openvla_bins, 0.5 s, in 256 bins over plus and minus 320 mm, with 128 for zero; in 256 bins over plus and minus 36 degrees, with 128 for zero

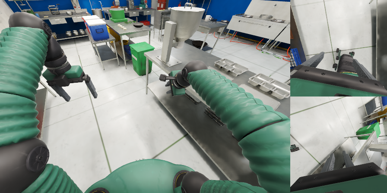R 136 -46 568, -9 12 99, -13 -99 11, 32. L -294 0 447, 0 67 74, 99 -12 10, 110. Base. Head -9 48. Camera 610, 0 -67 -74

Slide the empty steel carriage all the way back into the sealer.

128 128 128 128 128 128 74 128 128 128 128 128 128 255 127 144 146 128 128
